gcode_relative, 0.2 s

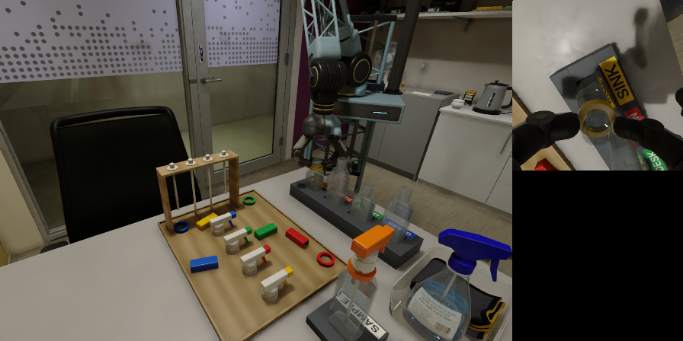R 538 -42 126, 2 3 -100, -40 92 2, 33, tips 0 -30 158, 30 95 176, 0 26 160, -30 95 176. Base. Camera 1329 19 508, -84 -29 -47, -33 94 2

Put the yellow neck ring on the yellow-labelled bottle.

G91 G1 X-0.1 Y0.0 Z-1.0 A0.0 B0.0 C0.0 S33.8
M100 (thumb) 0.0 -6.4 2.2
M100 (middle) 0.0 10.3 3.6
